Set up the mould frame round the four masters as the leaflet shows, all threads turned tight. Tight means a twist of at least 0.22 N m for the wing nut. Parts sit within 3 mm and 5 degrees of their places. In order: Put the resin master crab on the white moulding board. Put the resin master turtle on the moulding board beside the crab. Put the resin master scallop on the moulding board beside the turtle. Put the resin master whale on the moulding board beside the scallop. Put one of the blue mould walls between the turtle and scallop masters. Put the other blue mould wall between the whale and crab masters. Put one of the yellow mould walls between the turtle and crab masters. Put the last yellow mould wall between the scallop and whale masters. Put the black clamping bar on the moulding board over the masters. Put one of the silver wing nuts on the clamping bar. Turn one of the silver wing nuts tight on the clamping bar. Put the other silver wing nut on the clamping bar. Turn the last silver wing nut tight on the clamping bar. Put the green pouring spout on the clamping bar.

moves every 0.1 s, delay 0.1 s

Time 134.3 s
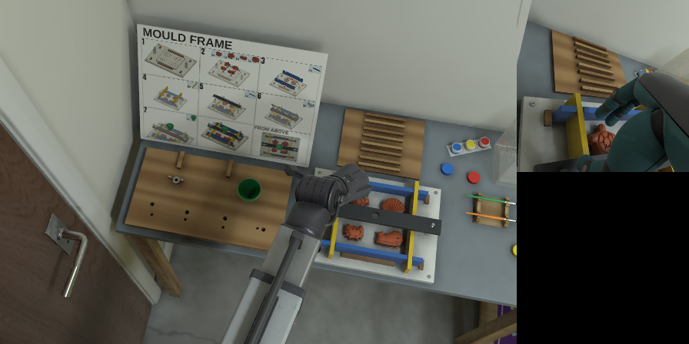C566 R543810376500600500572500569046t517519622i524580623m507580622r491532579l482532570e516756333

R485501491500491500500t496496500
R482501497500491500500t497494500
R481501502500491501500t499493500
R483501508500491501500t501493501
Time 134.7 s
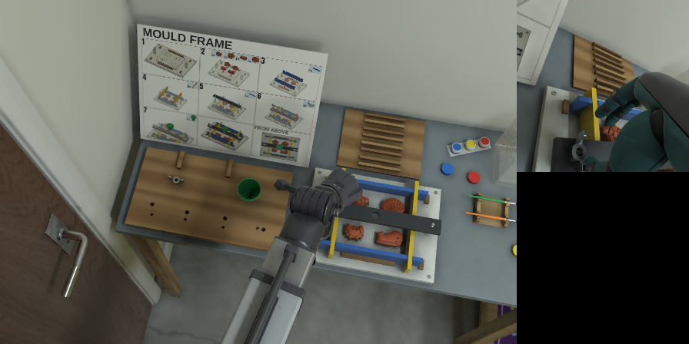C566 R537810374501600500561500579046t511519621i524580623m507580622r491532579l482532570e513756327

R487501513500491500500t503494501
R492501516500491500500t505496501
R497501518500492500500t507499501
R502500518500492500500t507501500
